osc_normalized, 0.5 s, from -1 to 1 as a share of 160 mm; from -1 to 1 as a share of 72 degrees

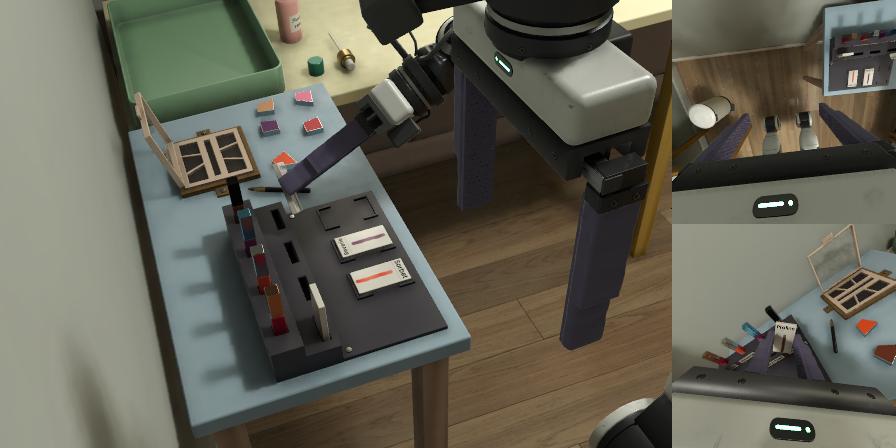R 497 -433 82, 87 -3 -49, -36 -72 -59, 35. L 440 -18 311, 0 0 -100, 0 -100 0, 128. Base. Camera 652 300 691, -19 -71 -68, -94 34 -9

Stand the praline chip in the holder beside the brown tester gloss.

[0.097, 0.000, -0.050, -0.498, -0.148, 0.197, 0.53, 0.000, 0.000, 0.000, 0.000, 0.000, 0.000, -1.00, 0.000, 0.000, 0.000]
